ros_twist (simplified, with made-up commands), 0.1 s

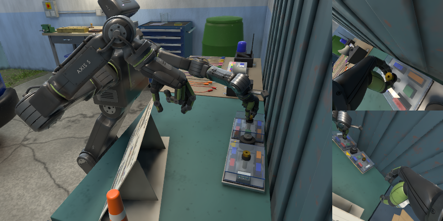R 404 -420 383, 0 0 -100, 97 26 0, 46, tips 15 16 124, 24 77 126, 6 77 125, -10 40 66, -21 39 59. L 622 92 96, 0 0 -100, -46 -89 1, 19, tips 16 -30 124, 24 -63 125, 7 -64 124, -10 -43 56, -22 -42 51. Base. Camera 569 -922 660, -30 83 -48, 95 31 -5

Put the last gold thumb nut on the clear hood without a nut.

right_twist: {linear: {x: -0.002, y: 0.005, z: 0.002}, angular: {x: 0.00, y: 0.00, z: 0.00}}
right_gripper: {position: 0.046}
right_thumb: {thumb_x: 0.000, thumb_y: 0.000, thumb_z: 0.000}
right_index: {index_x: 0.000, index_y: 0.000, index_z: 0.000}
right_middle: {middle_x: 0.000, middle_y: 0.000, middle_z: 0.000}
right_ring: {ring_x: 0.000, ring_y: 0.000, ring_z: 0.000}
right_little: {little_x: 0.000, little_y: 0.000, little_z: 0.000}
left_twist: {linear: {x: 0.002, y: 0.001, z: 0.005}, angular: {x: -0.03, y: 0.01, z: -1.81}}
left_gripper: {position: 0.004}
left_thumb: {thumb_x: 0.000, thumb_y: 0.000, thumb_z: 0.000}
left_index: {index_x: 0.000, index_y: 0.000, index_z: 0.000}
left_middle: {middle_x: 0.000, middle_y: 0.000, middle_z: 0.000}
left_ring: {ring_x: 0.000, ring_y: 0.000, ring_z: 0.000}
left_little: {little_x: 0.000, little_y: 0.000, little_z: 0.000}
cmd_vel: {linear: {x: 0.000, y: 0.000}, angular: {z: 0.00}}
